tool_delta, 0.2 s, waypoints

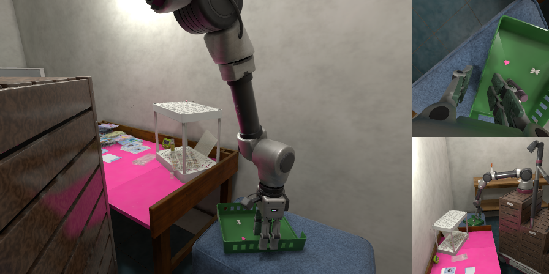R 177 458 519, 0 100 0, -5 0 100, 42. Camera 477, 0 29 96, 100 -1 0

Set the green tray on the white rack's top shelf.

R499500524500500500500
